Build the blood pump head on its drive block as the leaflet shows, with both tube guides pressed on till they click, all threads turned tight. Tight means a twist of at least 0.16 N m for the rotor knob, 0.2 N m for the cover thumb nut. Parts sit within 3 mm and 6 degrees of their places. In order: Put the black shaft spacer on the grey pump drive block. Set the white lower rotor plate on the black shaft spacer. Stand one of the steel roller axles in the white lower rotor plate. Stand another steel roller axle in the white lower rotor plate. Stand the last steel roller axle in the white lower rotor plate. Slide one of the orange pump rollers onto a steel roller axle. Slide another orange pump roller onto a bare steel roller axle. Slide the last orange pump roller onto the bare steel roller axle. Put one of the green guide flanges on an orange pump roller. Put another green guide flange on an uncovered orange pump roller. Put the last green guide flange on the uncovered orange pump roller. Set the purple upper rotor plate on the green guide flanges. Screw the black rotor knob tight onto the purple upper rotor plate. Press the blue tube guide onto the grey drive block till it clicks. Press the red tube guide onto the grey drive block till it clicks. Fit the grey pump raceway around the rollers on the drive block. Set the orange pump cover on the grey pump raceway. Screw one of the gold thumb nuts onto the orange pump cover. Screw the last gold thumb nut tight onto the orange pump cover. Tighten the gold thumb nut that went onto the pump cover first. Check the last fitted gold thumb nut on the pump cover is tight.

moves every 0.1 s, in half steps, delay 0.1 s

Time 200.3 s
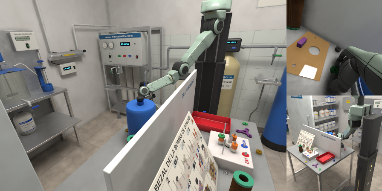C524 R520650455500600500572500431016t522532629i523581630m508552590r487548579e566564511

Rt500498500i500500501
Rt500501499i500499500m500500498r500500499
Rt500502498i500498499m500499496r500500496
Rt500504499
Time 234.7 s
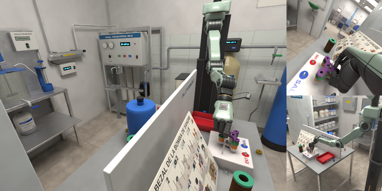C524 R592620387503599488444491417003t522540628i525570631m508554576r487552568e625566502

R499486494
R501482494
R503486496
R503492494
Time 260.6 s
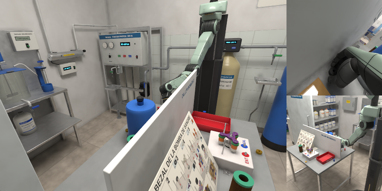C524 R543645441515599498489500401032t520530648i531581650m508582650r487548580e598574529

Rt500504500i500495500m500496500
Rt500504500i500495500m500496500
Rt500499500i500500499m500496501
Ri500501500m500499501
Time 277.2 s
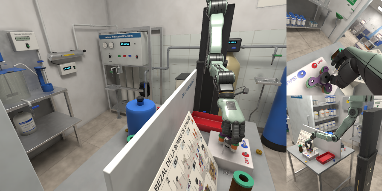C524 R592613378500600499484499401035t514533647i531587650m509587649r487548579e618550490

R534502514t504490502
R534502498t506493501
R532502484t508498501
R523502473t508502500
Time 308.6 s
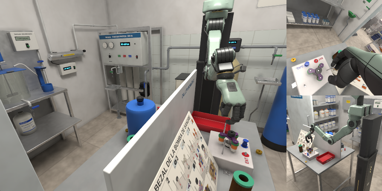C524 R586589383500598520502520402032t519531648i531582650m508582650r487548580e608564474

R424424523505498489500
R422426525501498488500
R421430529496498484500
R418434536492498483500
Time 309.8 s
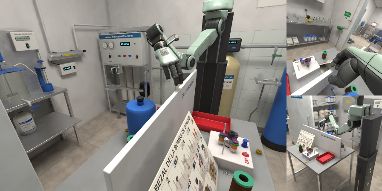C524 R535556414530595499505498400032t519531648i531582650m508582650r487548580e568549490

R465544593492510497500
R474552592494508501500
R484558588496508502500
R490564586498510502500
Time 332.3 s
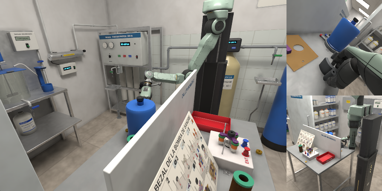C524 R501634493496599486474486405044t519525649i530587650m508588650r487548579e591587540

Rt500506500i500494500m500495500
Rt500505500i500494500m500495500
Rt500505499i500499499m500495500
Rt500501499m500495500
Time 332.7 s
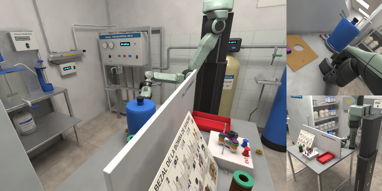C524 R501634493496599486474486405031t519531649i531580651m508582650r487548579e591587540

Rt501509498i500494499m500497499
Rt502524493i499485497m500490496r500500497
Rt504539485i498479494m499484492r500500496
Rt505543482i497478492m499481491
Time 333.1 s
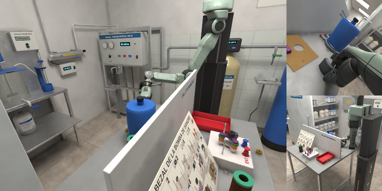C524 R501634493496599487474486405028t519533648i531579650m508580650r487548578e591587540

R500500500r500500497
Ri497478492m499482492r500500497
Rr500500497
Rr500501497
R500498500t506541483r500501497
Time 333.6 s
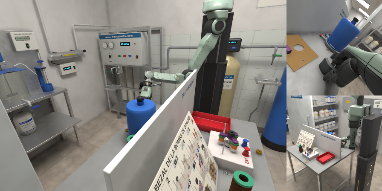C524 R501634494496599487474486405026t519534648i531579650m509580649r487548573e591587540

R500484500
R500466498r500501497
R491444495498502500500
R482428488498506502500
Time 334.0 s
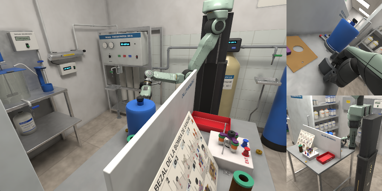C524 R500630493496599487474486405026t519534648i532578650m509580649r487550570e591587540

R469416479498512502500m498481492r500502499
R462412470498516502500
R460408464498518504500
R461406460496520504500
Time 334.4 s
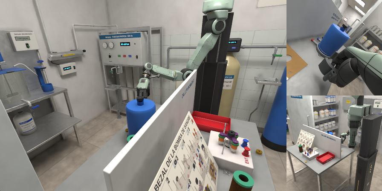C524 R494613489494599487466485407026t519534648i532579650m508580650r487552568e585584538

R467406458495518505500
R472408453495516505500
R478410448494516503500
R483410444494514503500
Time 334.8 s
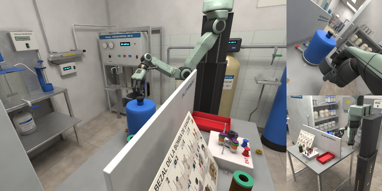C524 R486593479490598486454483413026t519534648i531579650m508580650r487552568e578578532

R491414437496508500500
R500420430498504498500
R509428420500502498500
R520436415504498496500
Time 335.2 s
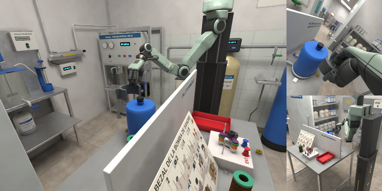C524 R484574465490598484447481417026t519534648i531579650m508580650r487552568e570571524

R530444412505494495500
R538450413507490495500
R546454414509488495500t507541483i496477492
R550454414510488497500
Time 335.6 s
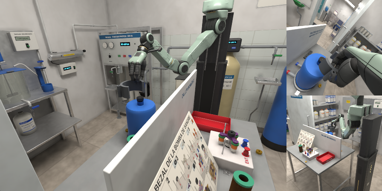C524 R490562446495599489450488414026t519534648i531579650m508580650r487552568e565561510

R555454417508490499500
R559454421508490501500
R561454422506490503500
R564454424502490504500
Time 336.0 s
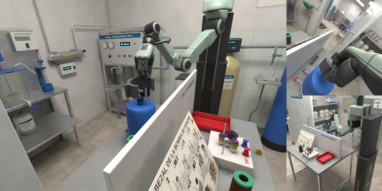C524 R502552427497600497457496410026t520534648i530579650m508579650r487552568e566552496

R568456428503492506500
R572460429503492506500
R579466432501494506500
R583474436501494508500
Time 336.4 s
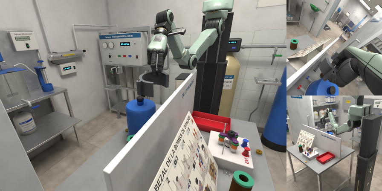C524 R517543411494600500463498407026t520534648i530579650m508579650r487552568e571546483

R590486443503494508500
R595496449505496507500
R596512457505496507500
R597524465505494507500
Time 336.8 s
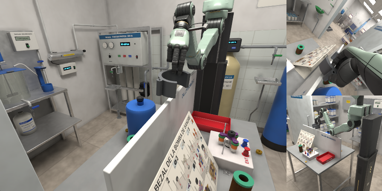C524 R537540398489599503467499406026t520534648i530579650m508579650r487552568e583546473

R595540473503494506500
R590550479
R583560490498496500500t505540483
R580566497496492500500
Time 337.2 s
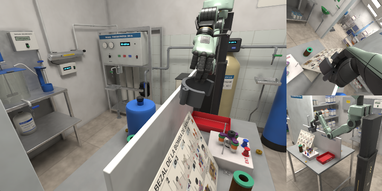C524 R558549391485599505470500405026t520534648i530579650m508579650r487552568e597554470

R577572503494492499500
R573574508492494497500
R570576516489494495500
R571574522489492493500
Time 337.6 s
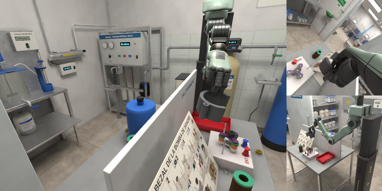C524 R575565391485599500475496403026t519534648i530579650m508579650r487552568e609569479

R570572528489492491500
R568570532489492489500
R562564533489494491500
R552556530489496493500
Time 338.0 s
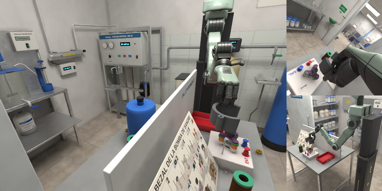C524 R591582396492599491480490402026t519534648i530579650m508579650r487552568e618582495

R533548522493496495500
R516540512498498496500
R504524504
hold
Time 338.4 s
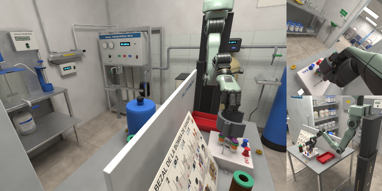C524 R600593401496599486482486403026t520534648i530579650m508579650r487552568e623589507

hold
R500496502498500500500
hold
hold
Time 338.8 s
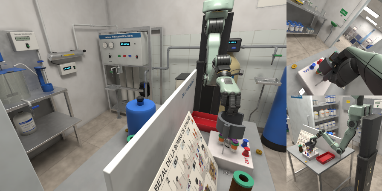C524 R600594401497599486482486403026t520534648i530579650m508579650r487552568e623589508

R500504502498498502500t504540484i498476491
R502508502498496502500
R504510504498496502500
R502508504498496502500
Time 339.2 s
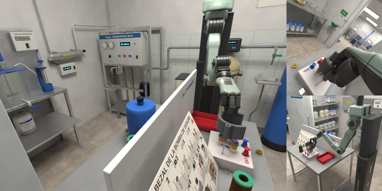C524 R600595401496599486484486402026t519534648i531578650m508579650r487552568e624590509

R502504502498498502500
hold
R500498500
hold
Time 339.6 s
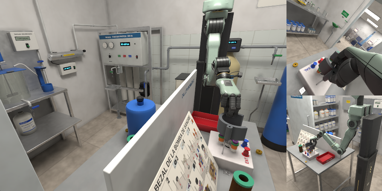C524 R600597402495599486485485402026t519534648i531578650m508579650r487552568e624590510

hold
R500498500498504500500
R500500500498508502500
R500502500
R502504500
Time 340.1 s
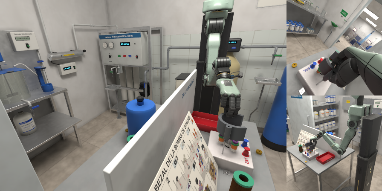C524 R600597402494599485483485403026t519534648i531578650m508579650r487552568e625590510

R500506500
R500506500t506540484
hold
R500500502
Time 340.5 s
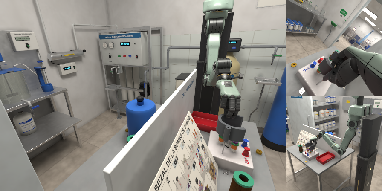C524 R600598401494599485482485403026t519534648i531578650m508579650r487552568e625591511

hold
hold
R500504500500500500500
R500512500
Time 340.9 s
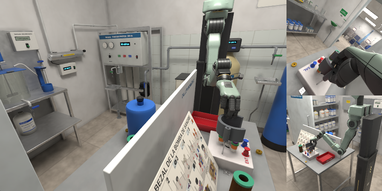C524 R600599402494599485482485403026t519534648i531578650m508579650r487552568e625591511

R500516500
R500516500
R500508502
hold
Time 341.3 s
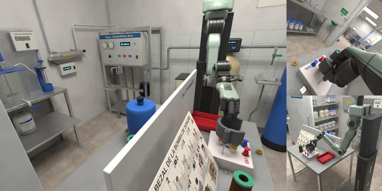C524 R600602401494599486482485403026t519534648i531578650m508579650r487552568e625591512

hold
R500498500
hold
R500504500
R500510500
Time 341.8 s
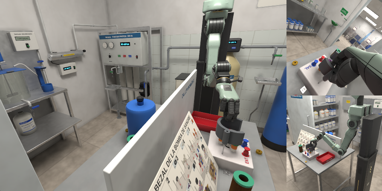C524 R600603402494599486482485403026t519534648i531578650m508579650r487552568e625591513

R500516500
R500522500t507540484i496476491
R500530502
R500536502
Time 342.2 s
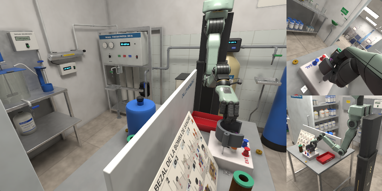C524 R600607401494599486482485403026t519534648i531578650m508579650r487552568e626592514

R500536500
R500530500
R500526502
R500520502
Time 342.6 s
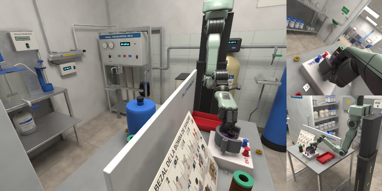C524 R600615401494599486482485403026t519534648i530578650m508579650r487552568e627593517

R500514500
R500508500
hold
hold
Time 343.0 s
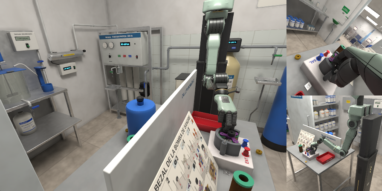C524 R600619401494599486482485403026t519534648i530578650m508579650r487552568e627593518

R498500500500500500500t505531490i498481494m499486494
Rt502511497i499493498m500495498
Rt500499500i500501500m500501500
hold
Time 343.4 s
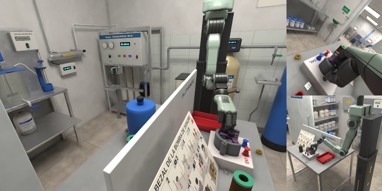C524 R600619401495599486483485403028t519533649i530579650m508580650r487552568e627593518

Ri500501500m500501500
Rt501500500
Rt500498500i500503500m500502500
Rt501494500i500506500m500506500r500498503
Rr500497507
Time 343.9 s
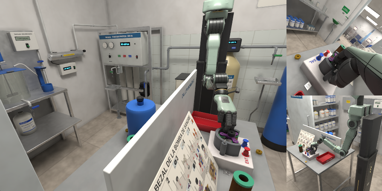C524 R600619401494599486482485403034t519530649i530582650m508583650r487552568e627593518

Rt501498500i501502500m500502500r500497508
Rt500501500i501499500m500499500r500499507
Rr500499505
Rm500499500r500500503
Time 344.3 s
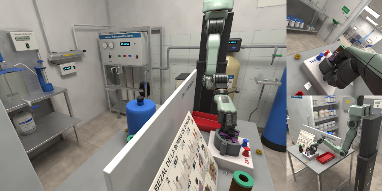C524 R600619401494599486482485403040t520527649i531585650m508586650r487549577e627593518

Rr500500502
hold
R500496500
R502484500
R502472500
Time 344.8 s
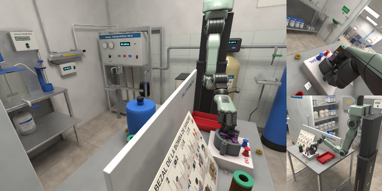C524 R600618401494599486482485403039t520527649i531585650m508585650r487549580e627593518

R500464500
R500462500
R500468500
R500476500
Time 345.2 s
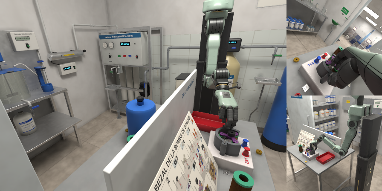C524 R600611401494599486482485403039t520527649i531585650m508585650r487549580e626592516

R500486500
hold
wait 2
Rt500496501i499506501m500495497
Rt499484502i496519502m499480484
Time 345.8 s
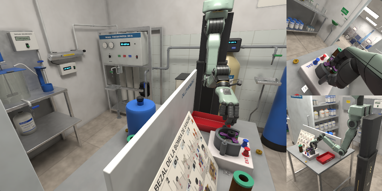C524 R600608401494599486482485403039t520527649i531585650m508585650r487549580e626592514

Rt500470501i495531501m499469462
Rt500466498i492531498m500474451
Rt501475497i493521496m501488463
Ri494509497m501500480
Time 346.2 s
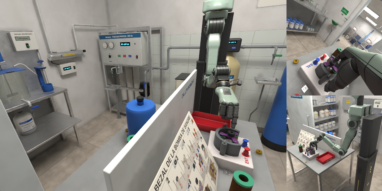C524 R600608401494599486482485403067t519499650i525616652m507554612r487549580e626592514

Rm500501491
hold
R498496500t500503501i500498500
R494480497502502502500t500507501i500496501
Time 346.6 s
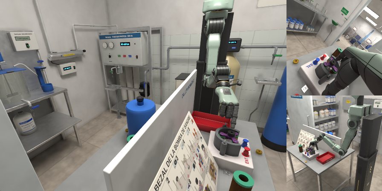C524 R600608401494599486482485403082t520487647i520624649m508553590r487549580e626592515

R485464492506502503500t500510501i500493501
R465454480513504505500t500511501i500494500
R446450470519506506500t500510500i500494499
R434444467525508507500t500510500
